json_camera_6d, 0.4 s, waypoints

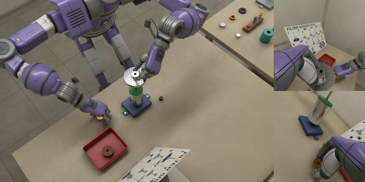R -163 111 1266, 2 54 84, 98 15 -12, 39, tips 15 20 124, 21 72 125, 4 74 125, -12 73 122. L -2 -66 1106, -63 45 64, -8 -85 52, 14, tips 15 -26 125, 15 -66 125, 7 -44 66, -10 -41 59. Base. Camera 1142, -2 -54 -84
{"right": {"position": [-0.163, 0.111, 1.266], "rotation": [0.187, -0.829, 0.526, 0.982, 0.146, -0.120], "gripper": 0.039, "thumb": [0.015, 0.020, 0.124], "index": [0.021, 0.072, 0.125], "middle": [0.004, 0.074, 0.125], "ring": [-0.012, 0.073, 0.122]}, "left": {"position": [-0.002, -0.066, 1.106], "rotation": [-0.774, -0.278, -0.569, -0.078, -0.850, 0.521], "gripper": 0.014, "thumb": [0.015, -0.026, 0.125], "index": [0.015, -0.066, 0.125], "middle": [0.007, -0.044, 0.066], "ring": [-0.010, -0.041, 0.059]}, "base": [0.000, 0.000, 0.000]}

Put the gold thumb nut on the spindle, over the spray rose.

{"right": {"position": [-0.163, 0.112, 1.267], "rotation": [0.185, -0.829, 0.528, 0.982, 0.143, -0.121], "gripper": 0.030, "thumb": [0.015, 0.024, 0.124], "index": [0.021, 0.070, 0.125], "middle": [0.004, 0.072, 0.125], "ring": [-0.012, 0.073, 0.122]}, "left": {"position": [-0.003, -0.067, 1.106], "rotation": [-0.776, -0.287, -0.562, -0.076, -0.842, 0.534], "gripper": 0.000, "thumb": [0.016, -0.033, 0.123], "index": [0.016, -0.059, 0.124], "middle": [0.007, -0.044, 0.067], "ring": [-0.010, -0.041, 0.060]}, "base": [0.000, 0.000, 0.000]}
